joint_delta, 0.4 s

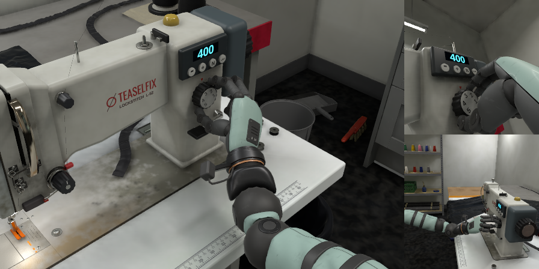R joints 4 17 62 31 31 49, 652 -159 915, 99 -13 -11, 0 -65 76, 42, tips 15 18 124, 23 76 125, 5 75 125, -11 40 66, -27 38 59. Torso joints 238. Base. Camera 137 343 1361, 58 -55 -59, -68 -73 1

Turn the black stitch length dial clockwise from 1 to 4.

R495497515509473518480t503531491i499483497m500485495r500500497l500500497 B500500500
